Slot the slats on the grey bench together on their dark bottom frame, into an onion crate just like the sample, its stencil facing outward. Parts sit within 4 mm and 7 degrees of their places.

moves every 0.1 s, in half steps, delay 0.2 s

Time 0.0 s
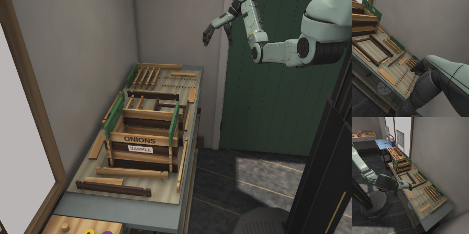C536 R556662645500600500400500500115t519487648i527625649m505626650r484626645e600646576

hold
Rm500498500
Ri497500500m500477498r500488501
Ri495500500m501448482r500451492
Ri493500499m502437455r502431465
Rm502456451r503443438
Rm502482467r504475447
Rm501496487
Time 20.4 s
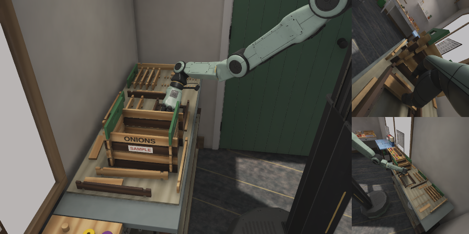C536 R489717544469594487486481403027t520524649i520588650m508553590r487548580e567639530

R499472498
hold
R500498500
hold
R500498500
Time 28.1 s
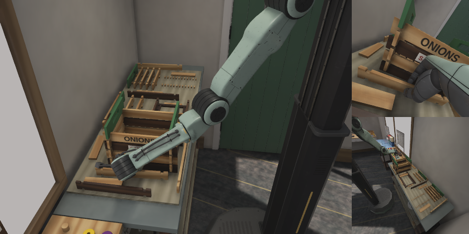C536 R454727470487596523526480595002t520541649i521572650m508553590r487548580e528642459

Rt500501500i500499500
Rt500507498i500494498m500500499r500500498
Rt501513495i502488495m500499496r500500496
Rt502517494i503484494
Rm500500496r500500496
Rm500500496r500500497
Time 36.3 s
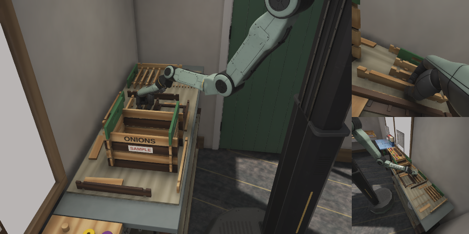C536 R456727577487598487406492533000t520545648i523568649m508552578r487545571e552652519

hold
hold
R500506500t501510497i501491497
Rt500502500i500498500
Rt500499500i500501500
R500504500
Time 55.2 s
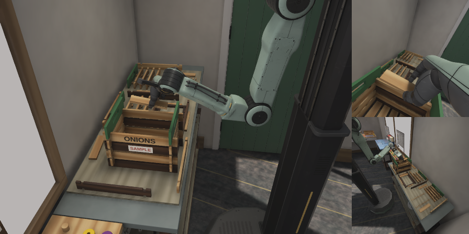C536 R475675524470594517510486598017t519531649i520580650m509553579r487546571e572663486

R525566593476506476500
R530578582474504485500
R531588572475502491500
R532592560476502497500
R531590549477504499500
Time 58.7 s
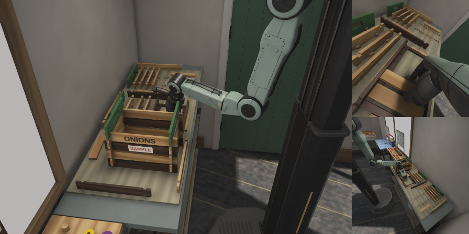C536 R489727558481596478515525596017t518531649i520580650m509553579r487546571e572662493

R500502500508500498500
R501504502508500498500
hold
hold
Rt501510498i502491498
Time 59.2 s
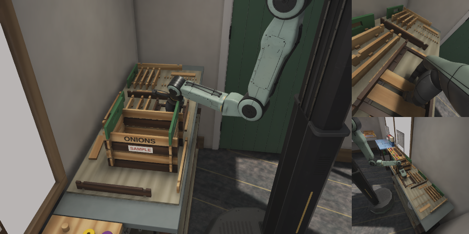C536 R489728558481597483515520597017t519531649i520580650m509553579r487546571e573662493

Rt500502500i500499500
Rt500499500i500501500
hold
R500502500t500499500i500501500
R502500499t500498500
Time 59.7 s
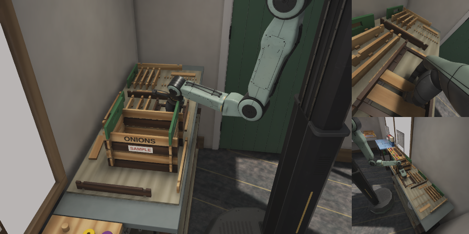C536 R489727558481597483515520597018t519530648i520582650m509553579r487546571e573663493

R502496499t500495500i499504500
R500492500t500492500i499506499m500500503r500501504
R500488500t500492500m500500507r500501505
R501486497t500492501m499500507r500501505
R501490497m499500506r500502504
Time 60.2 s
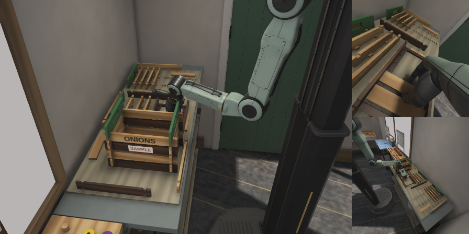C536 R489726558481597483515519597025t519526648i519587650m509553583r487546575e573663493

Rt500495501m500500503r500502503
Rm500500502
Rr500500501
R499498498m500500501
R499484498
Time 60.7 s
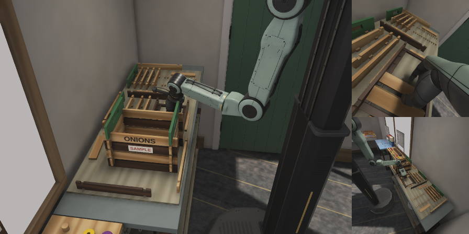C536 R490724558482597483515520597029t520523649i519589649m508552589r487548579e573663493

R499464498
R500448500t500501500
R500444500t500504500
R500452500
R498466501
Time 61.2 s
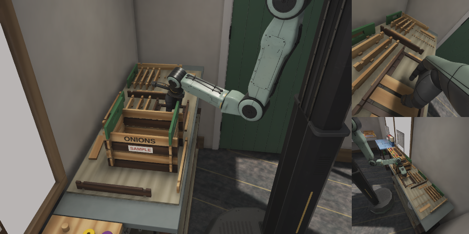C536 R490714558481597483515519597030t520521649i519589649m508552589r487548579e573663493

R498482501
hold
hold
hold
B499500498
B497500493
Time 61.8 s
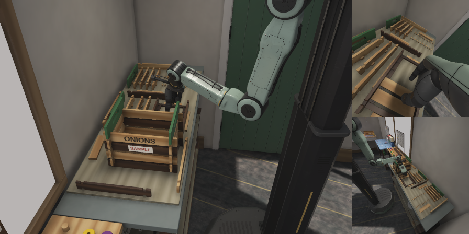C536 R489709558482597483515520597028t520523649i519589649m508552589r487548579e572662493

B493500486
B489500478
B486500471
R504498502 B483501465
R503500501 B480501459
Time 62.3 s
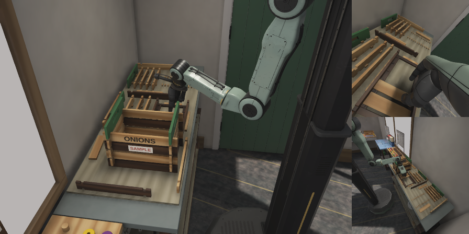C536 R497709564481597484520519596028t520523649i519589649m508552589r487548579e577662495

B477501454
B475501448
R503498500 B472501444
R503498500500502500500 B470502440
B469502436
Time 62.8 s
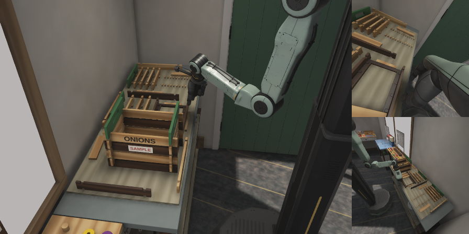C536 R524709580478597488536520591028t520523649i519589649m508552589r487548579e592662499

B468502436
R500500500 B468502436
B467502434
B467502434
B468502435
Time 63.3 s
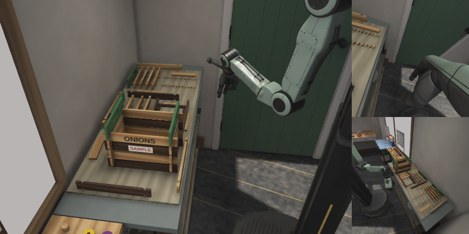C536 R568709595476597494558520579028t520523649i519589649m508552589r487548579e613662499

B469502437
B470502440
B472502444
B475502449
B477502454
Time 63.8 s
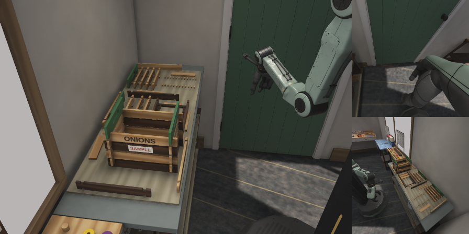C536 R613709598475597500576520562028t520523649i519589649m508552589r487548579e633662494

B479501459
B482501465
R498500500 B486501470
B489501477
R496502501 B492501485
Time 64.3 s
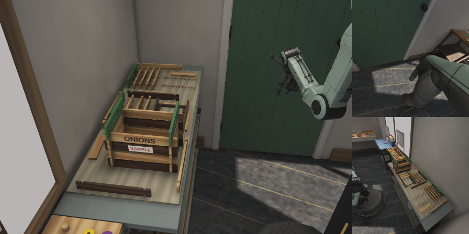C536 R643709594475597504585520549028t520523649i519589649m508552589r487548579e645662489

B496501492
B501501495
B508501491
R498500502 B516500481
B523500470
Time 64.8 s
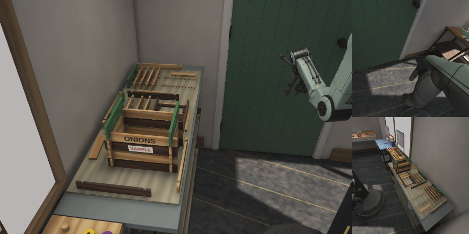C536 R649709593476597505587520546028t520523649i519589649m508552589r487548579e646662489

R499502504 B530500462
B537499454
B543498446
B549497441
R502502502 B553497438
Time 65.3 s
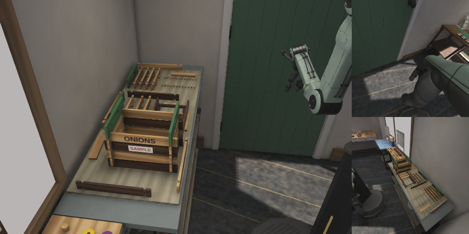C536 R656709607476597508592519535028t520523649i519589649m508552589r487548579e641662505

B556496435
B557496432
B558496433
B558496434
B558496435
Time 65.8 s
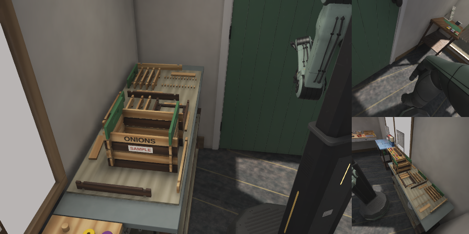C536 R676709629479597513597520512028t520523649i519589649m508552589r487548579e637662535

B555496438
B551496444
B546497450
R501498497 B541497457
R499498498 B534498463
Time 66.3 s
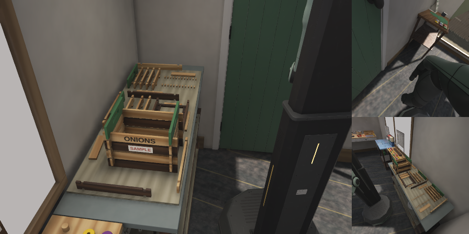C536 R701709647483597517597520489028t520523649i519589649m508552589r487548579e640662563

B528498472
B520498480
R499498498 B512499488
hold
R498498497 B501499502
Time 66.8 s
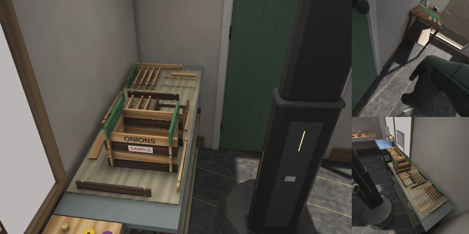C536 R715710654485597519595520478028t520523649i519589649m508552589r487548579e644662576

B500499507
B500499512
B501499516
B502499521
R498500501500498500500 B502499527
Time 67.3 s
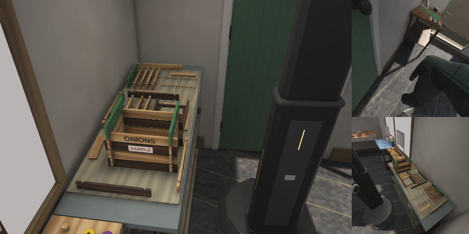C536 R712709656484597519596520480028t520523649i519589649m508552589r487548579e643662577

B502499532
B503499536
B504499540
B504499544
R499500503 B504499548
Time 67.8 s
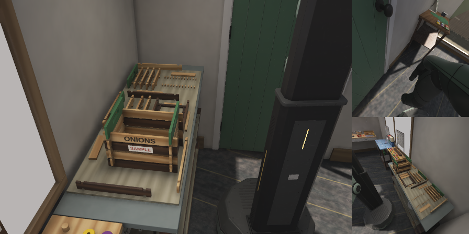C536 R698709666482597517598520492028t520523649i519589649m508552589r487548579e639662579

B504499552
B504499555
B505499558
B506499561
B506499564
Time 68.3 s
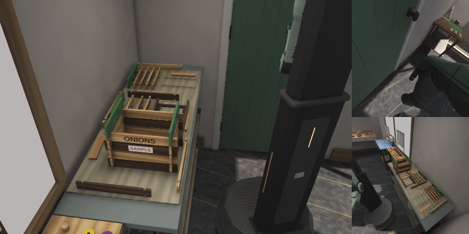C536 R674709678479597513597520511028t520523649i519589649m508552589r487548579e632662581

B505499567
B505499568
B506499569
B507499571
B507499573
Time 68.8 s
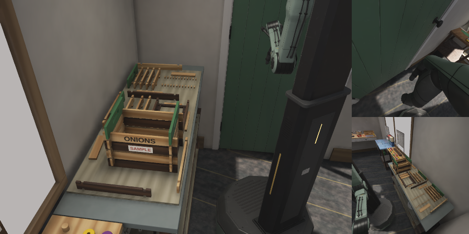C536 R640709686477597508592520534028t520523649i519589649m508552589r487548579e623662582

B506499573
B506499573
B507499573
B507499572
R498500499 B506499572
